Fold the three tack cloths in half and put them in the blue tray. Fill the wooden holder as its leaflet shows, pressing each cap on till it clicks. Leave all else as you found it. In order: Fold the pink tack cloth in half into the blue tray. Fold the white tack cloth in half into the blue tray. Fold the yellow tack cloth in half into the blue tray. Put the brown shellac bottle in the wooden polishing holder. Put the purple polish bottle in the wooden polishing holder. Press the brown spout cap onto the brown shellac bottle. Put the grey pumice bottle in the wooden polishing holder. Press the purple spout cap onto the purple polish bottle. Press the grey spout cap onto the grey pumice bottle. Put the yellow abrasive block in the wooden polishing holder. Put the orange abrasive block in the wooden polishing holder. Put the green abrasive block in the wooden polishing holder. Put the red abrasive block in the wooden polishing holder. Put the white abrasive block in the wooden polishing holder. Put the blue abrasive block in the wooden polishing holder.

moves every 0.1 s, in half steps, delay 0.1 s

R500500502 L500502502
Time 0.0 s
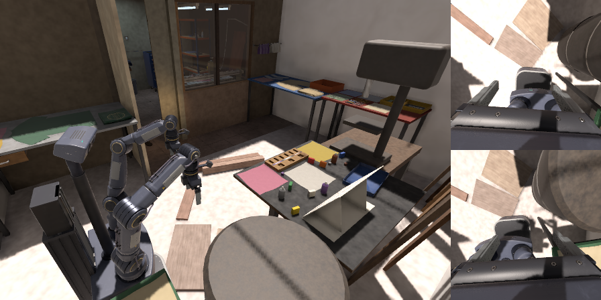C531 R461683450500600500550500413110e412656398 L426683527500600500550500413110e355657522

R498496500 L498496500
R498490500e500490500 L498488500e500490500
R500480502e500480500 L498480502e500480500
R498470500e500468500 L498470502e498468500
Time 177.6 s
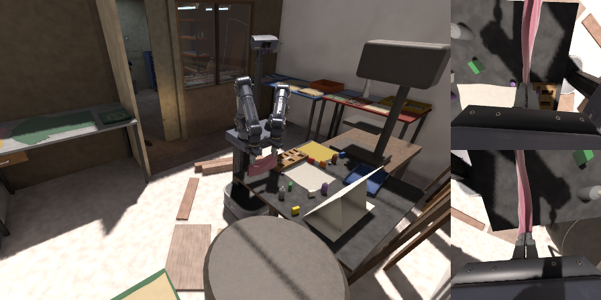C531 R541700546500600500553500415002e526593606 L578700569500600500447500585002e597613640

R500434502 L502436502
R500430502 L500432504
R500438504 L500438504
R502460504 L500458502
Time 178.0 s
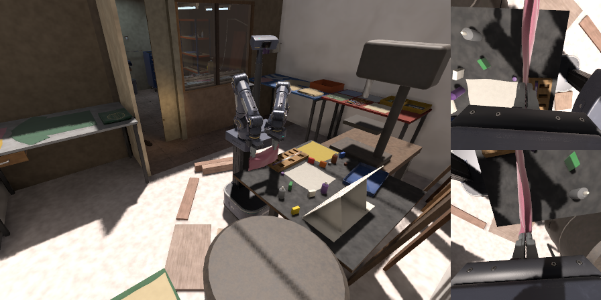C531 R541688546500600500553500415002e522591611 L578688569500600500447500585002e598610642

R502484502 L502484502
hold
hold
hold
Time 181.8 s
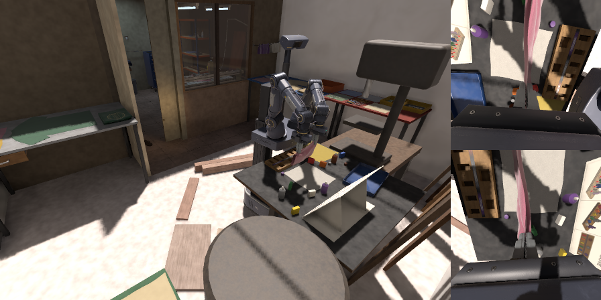C531 R612685550500600500564500423002e583590614 L646685578500600500436500577002e656609654

hold
hold
hold
hold
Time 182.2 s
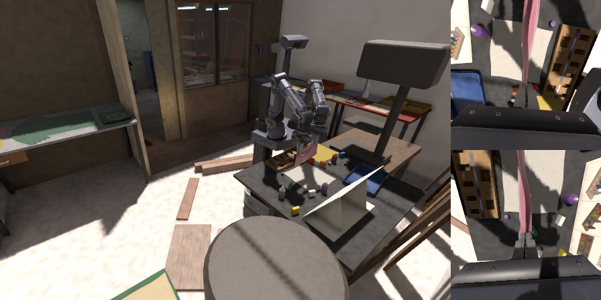C531 R612685550500600500564500423002e584590614 L646685578500600500436500577002e657609654

hold
hold
R534498508498500500500 L534500508
R567500512496498498500 L565500514498498498500
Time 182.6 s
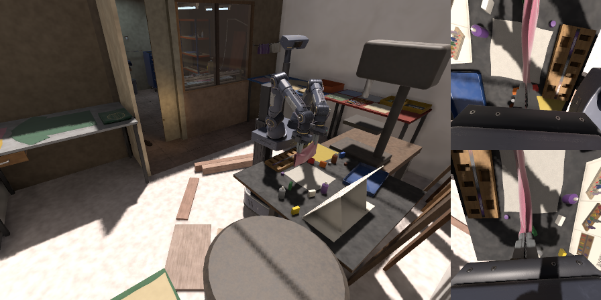C531 R612685550500600500564500423002e584590614 L646685578500600500436500577002e657609654

R587500515 L585500517496498498500
R583500515496498496500 L581500517496498498500
R581500515 L579500517496498496500
R579500515496498496500 L579500517496498496500
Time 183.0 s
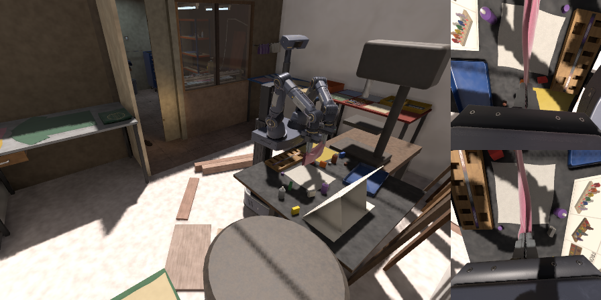C531 R630685553502600498565497424002e589591612 L663685581502600498435503576002e664605657

R579500515 L579500515496498496500
R581500513496498498500 L579500515496498498500
R583502515496498496500 L579500517496498498500
R583500515496498496500 L581500517496498498500
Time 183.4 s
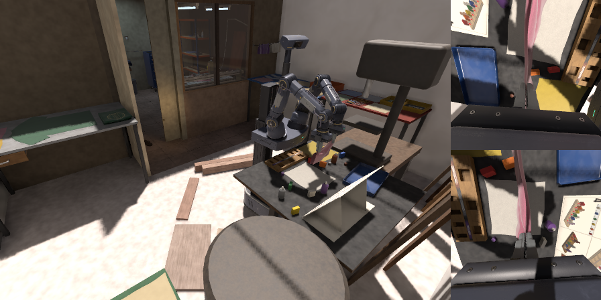C531 R647686555504600496566494425002e597592610 L680686584504600495434506575002e671603660

R579500515496498496500 L579500517496498496500
R583500515 L579502517
R581502513496498498500 L581500517496498496500e528500508
R581500513496498498500 L581500515e528500508
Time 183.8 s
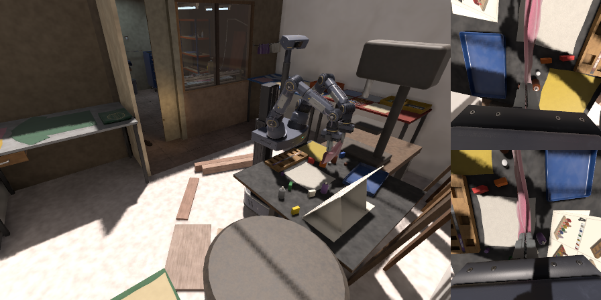C531 R666686558506600493566491426002e609595609 L698686587506600493434509574002e680601664

R581500515496498496500 L579500517496498498500e530502506
R581500515496498496500 L577500515496498498500
R581502515496498496500 L581500517496498496500
R581500513496498496500e560522506 L581500515496498496500
